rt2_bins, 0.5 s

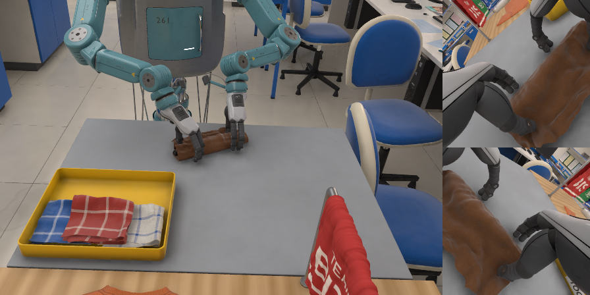R 629 -33 18, -1 8 -100, 88 48 3, 64, tips 15 7 125, 21 86 126, 4 87 125. L 592 102 19, 2 -6 -100, -100 1 -3, 69, tips 15 -5 124, 21 -89 125, 4 -89 125. Base. Camera 1578 -201 685, -80 22 -56, 23 97 5

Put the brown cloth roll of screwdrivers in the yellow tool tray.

0 128 128 125 128 128 128 103 128 132 128 128 125 128 129 124 128 128 128 125 129 130 126 92 128 122 128 128 132 128 128 132 128 128 128 128
